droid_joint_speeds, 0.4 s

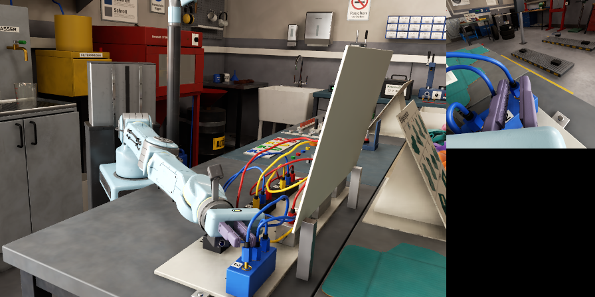R joints 10 88 75 16 1 -11 103, 984 -58 93, 100 -7 1, -8 -99 9, 16. Torso joints 439. Camera 1506 -349 393, -87 43 -24, 43 90 4

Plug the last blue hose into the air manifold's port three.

[-0.02, -0.01, -0.07, -0.05, 0.21, 0.00, -0.13, 0.71, -0.002]
